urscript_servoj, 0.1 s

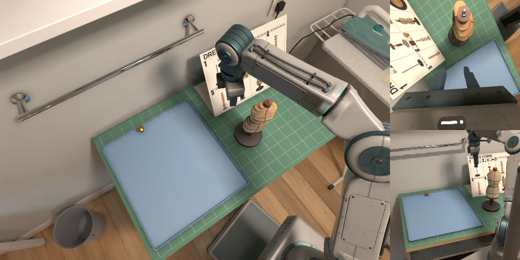R joints 51 43 60 68 -42 93 -45, 590 -219 295, -9 -10 -99, -74 68 0, 42. Torso joints 508. Camera 432 135 893, 26 -29 -92, -74 -68 1
servoj([0.8825, 0.7512, 1.0391, 1.1870, -0.7269, 1.6195, -0.7827])
rq_move(159)
set_torso([0.508])

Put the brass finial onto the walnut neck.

servoj([0.8118, 0.8094, 1.0783, 1.1872, -0.8042, 1.5452, -0.9263])
set_torso([0.506])
